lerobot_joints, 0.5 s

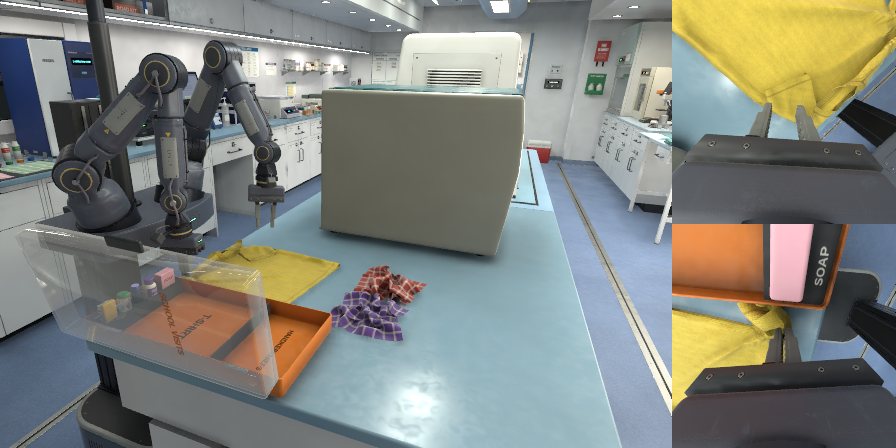R joints -39 57 -26 136 -16 -5 120, 295 -113 28, 7 0 -100, -98 -17 -7, 3. L joints -31 39 -31 117 15 30 -63, 399 141 116, 0 -14 -99, -82 -56 8, 34. Torso joints 596. Base. Camera 1077 -946 579, -35 87 -34, 93 38 2
{"right_j1.pos": -39.1, "right_j2.pos": 56.6, "right_j3.pos": -25.6, "right_j4.pos": 135.5, "right_j5.pos": -16.4, "right_j6.pos": -5.1, "right_j7.pos": 119.5, "right_grip.pos": 3, "left_j1.pos": -30.6, "left_j2.pos": 39.5, "left_j3.pos": -31.4, "left_j4.pos": 117.2, "left_j5.pos": 14.7, "left_j6.pos": 29.8, "left_j7.pos": -63.0, "left_grip.pos": 31, "t1.pos": 596.2, "forward.pos": 0.0, "left.pos": 0.0, "turn_left.pos": 0.0}

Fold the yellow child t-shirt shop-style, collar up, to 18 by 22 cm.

{"right_j1.pos": -39.1, "right_j2.pos": 56.5, "right_j3.pos": -25.6, "right_j4.pos": 135.5, "right_j5.pos": -16.4, "right_j6.pos": -4.9, "right_j7.pos": 119.5, "right_grip.pos": 16, "left_j1.pos": -30.6, "left_j2.pos": 39.5, "left_j3.pos": -31.4, "left_j4.pos": 117.3, "left_j5.pos": 14.7, "left_j6.pos": 29.8, "left_j7.pos": -63.0, "left_grip.pos": 31, "t1.pos": 596.2, "forward.pos": 0.1, "left.pos": 0.0, "turn_left.pos": 0.0}
